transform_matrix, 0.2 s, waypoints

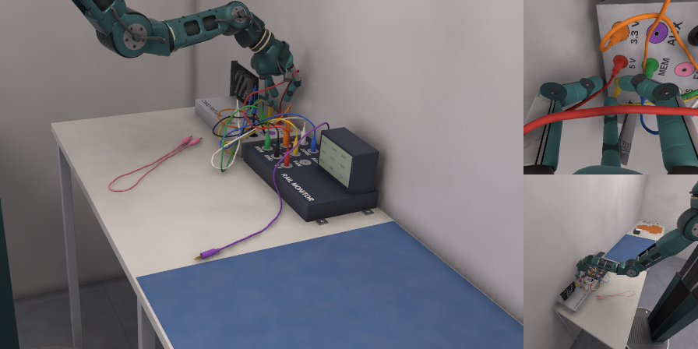R 658 -148 109, 39 4 -92, -51 84 -18, 23, tips 0 -20 153, 17 10 153, -17 10 153. Base. Camera -589 -1072 677, 71 54 -45, 63 -77 6
matrix: -0.764 -0.514 0.390 0.658 -0.543 0.839 0.041 -0.148 -0.348 -0.180 -0.920 0.109; gripper: 0.023; thumb: 0.000 -0.020 0.153; index: 0.017 0.010 0.153; middle: -0.017 0.010 0.153
base: 0.000 0.000 0.000

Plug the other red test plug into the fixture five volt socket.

matrix: -0.810 -0.515 0.280 0.600 -0.525 0.850 0.047 -0.157 -0.262 -0.109 -0.959 0.199; gripper: 0.022; index: 0.017 0.009 0.153
